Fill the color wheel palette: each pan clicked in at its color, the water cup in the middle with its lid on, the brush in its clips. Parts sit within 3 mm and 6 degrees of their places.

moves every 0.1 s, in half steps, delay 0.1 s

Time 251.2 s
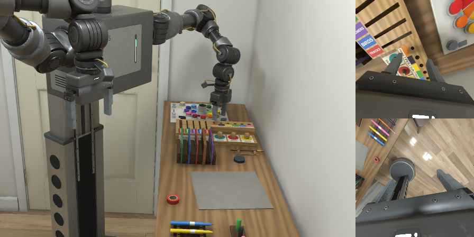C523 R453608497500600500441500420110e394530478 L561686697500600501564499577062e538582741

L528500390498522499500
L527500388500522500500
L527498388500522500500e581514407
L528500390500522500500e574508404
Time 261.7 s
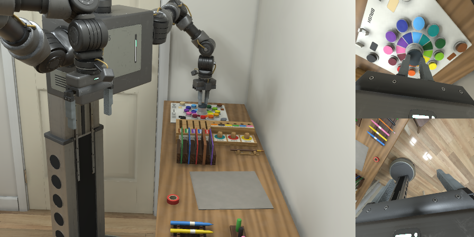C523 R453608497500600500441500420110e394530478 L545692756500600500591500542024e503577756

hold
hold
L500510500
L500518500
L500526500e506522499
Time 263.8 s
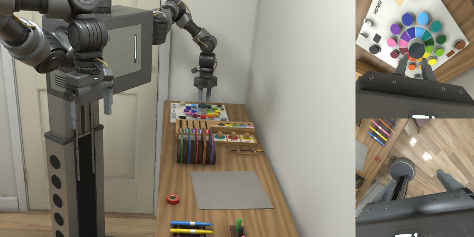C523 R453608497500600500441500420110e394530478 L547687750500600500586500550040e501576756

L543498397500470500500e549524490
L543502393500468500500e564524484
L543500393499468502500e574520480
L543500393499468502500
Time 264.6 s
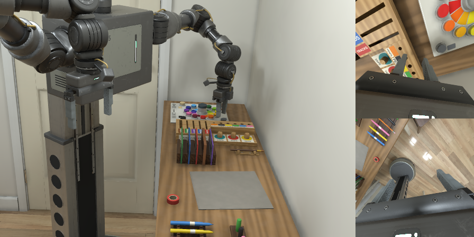C523 R453608497500600500441500420110e394530478 L566686703500600500553500585040e535583743

L543500393500468500500
L543500393500468500500
L543500393500468500500
L543500393499466502500e581506416
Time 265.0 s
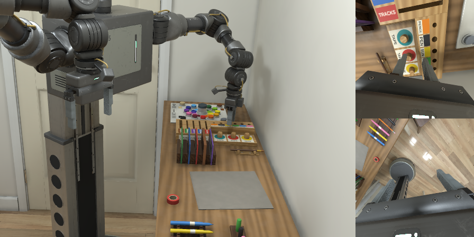C523 R453608497500600500441500420110e394530478 L573686683500600500535499594040e549585732

L543500393499466502500e577504407
L542500394500468500500e569502404
L539504399498470499500e558506407
L533518420499476497500
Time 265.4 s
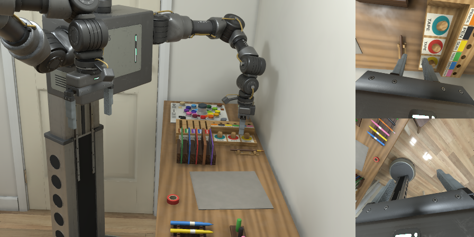C523 R453608497500600500441500420110e395530478 L582687661499600500512500599040e565586713

L521532447500484500500
L510534473
L503526492498498499500
L501516503
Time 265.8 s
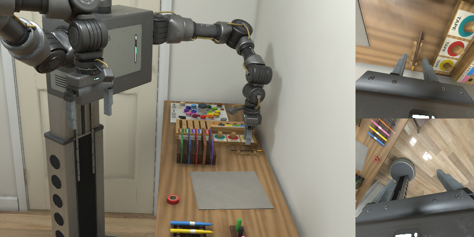C523 R453608497500600500441500420110e394530478 L586692650499600500502500600040e572589699

L499508502
L500504500
hold
hold
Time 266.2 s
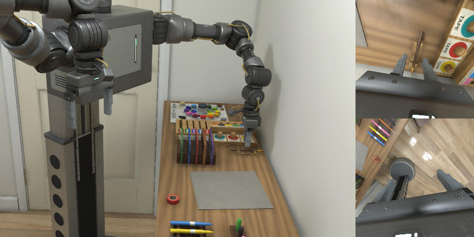C523 R453608497500600500441500420110e394530478 L586694651500600500501500600040e572590699

hold
L497510505500496500490
L496520507500492500500
L497530505
L500532500
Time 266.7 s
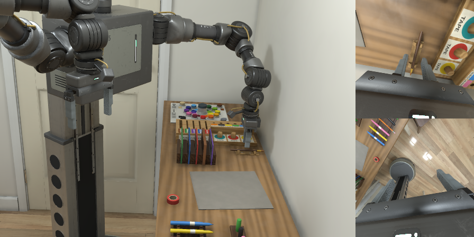C523 R453608497500600500441500420110e394530478 L585696652500600500499500600030e572591699

L500530500
L500524500
L499518502
L500512500
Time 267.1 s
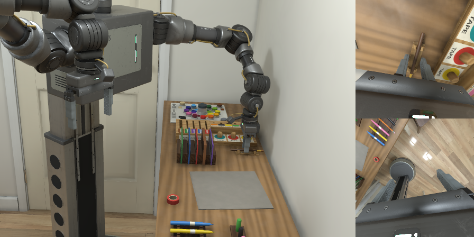C523 R453608497500600500441500420110e394530478 L585702652500600500498500600030e572595698

hold
hold
L500500500500500500470
hold
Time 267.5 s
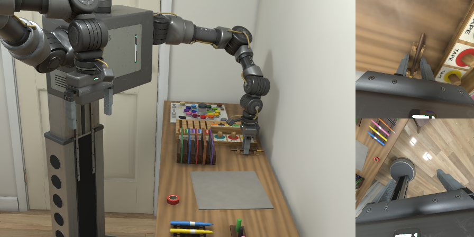C523 R453608497500600500441500420110e394530478 L586704652500600500498500600030e572596697

hold
hold
hold
hold
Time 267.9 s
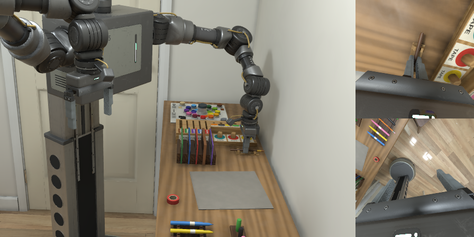C523 R453608497500600500441500420110e394530478 L586704652500600500498500600007e572596697

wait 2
L500484500
L500466500
L496438502500508500500e497462520
L491418511500518500500
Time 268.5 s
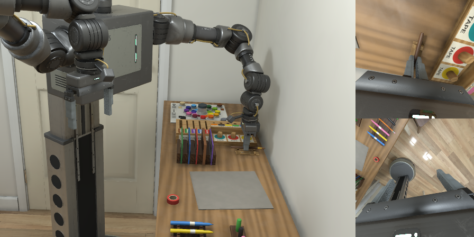C523 R453608497500600500441500420110e394530478 L585697652500600500500500600007e571592700

L472424537500526500500
L452446566502532501500
L441472588502536501500
L442490598500538500500
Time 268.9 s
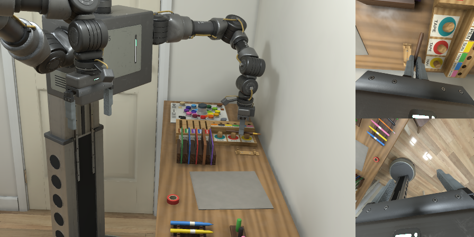C523 R453608497500600500441500420110e394531478 L579686661500600500519500598007e567586710

L447502604500538500500
L453502605502536501500
L456500605502536501500
L455500606500536500500
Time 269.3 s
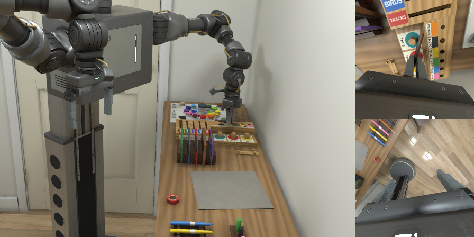C523 R453608497500600500441500420110e394531478 L568685683500600500544500590007e552585729

L452500604500536500500
L447500604500536500500e394492564
L443500599502536501500e394494557
L438500596500538500500e388490551
